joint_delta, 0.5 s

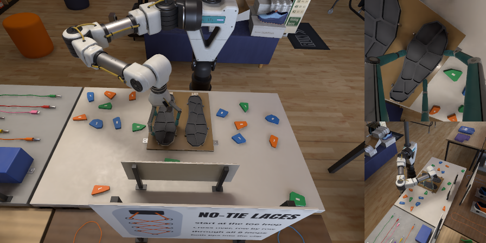R joints 89 62 -84 117 -92 92 -35, 434 -222 29, 0 0 -100, -1 -100 0, 113, tips 0 -64 199, 54 32 199, -53 30 199. Torso joints 292. Base. Camera 992 -161 733, -63 3 -78, 1 100 3

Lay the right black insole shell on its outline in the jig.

R491500497500492492500485t500506500i496494500m501496500
